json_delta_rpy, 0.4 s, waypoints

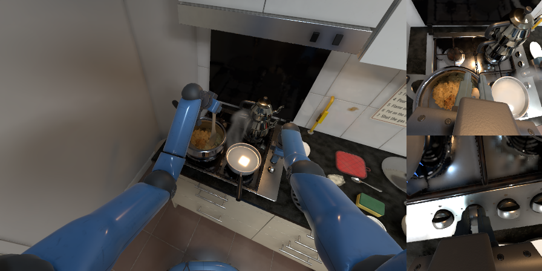R 637 -384 87, -1 1 -100, 91 -41 -1, 16. L 727 -61 365, 52 -44 -74, -64 -77 1, 14. Base. Head 0 50. Camera 107 1 911, 64 0 -77, 0 -100 0

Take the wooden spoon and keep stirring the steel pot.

{"right": {"position": {"x": 1.2, "y": -1.3, "z": -0.4}, "rotation": {"roll": -0.2, "pitch": -0.2, "yaw": -0.3}, "grip": 0.00}, "left": {"position": {"x": 0.6, "y": -0.5, "z": -0.3}, "rotation": {"roll": 0.1, "pitch": 0.0, "yaw": 0.0}, "grip": 0.00}, "head": {"pan": 0.2, "tilt": -0.1}}
